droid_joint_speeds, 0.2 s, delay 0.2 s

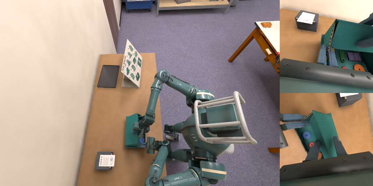R joints 112 17 -108 104 -96 56 -3, 472 46 175, 38 29 -88, 92 2 40, 40. L joints 108 21 -137 137 -162 94 136, 442 121 120, 91 4 -41, 4 -100 -1, 5. Torso joints 399. Base. Camera 395 206 1135, 9 -46 -88, -99 -14 -3

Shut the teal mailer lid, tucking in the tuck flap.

[-0.02, 0.02, 0.02, -0.02, 0.04, -0.01, -0.03, 0.73, 0.01, 0.02, -0.02, 0.01, -0.03, -0.05, 0.00, 0.96, 0.000, 0.000, 0.000, 0.00]
